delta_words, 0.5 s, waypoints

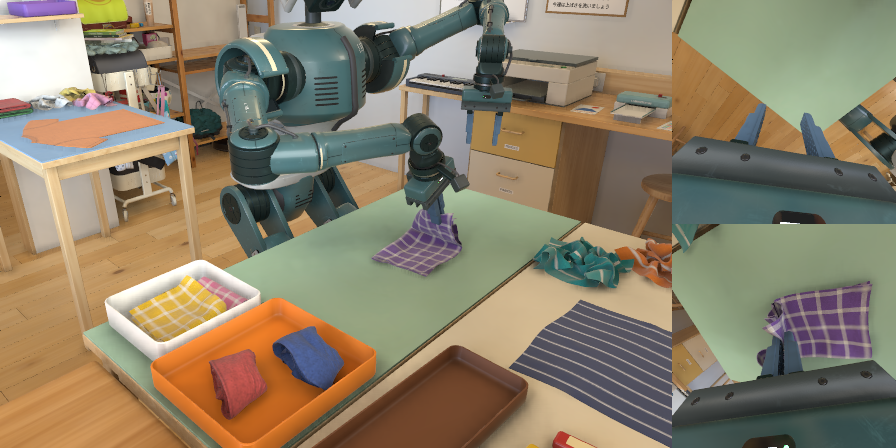R 204 481 1059, 25 92 30, -62 39 -68, 4. L 346 396 1318, -1 100 0, -97 -1 24, 49. Base. Camera 565, 0 42 91, 100 1 0

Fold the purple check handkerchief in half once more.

R left 24 down 20 near 29 tipaway 5 tipright 5 open 1 B500500500
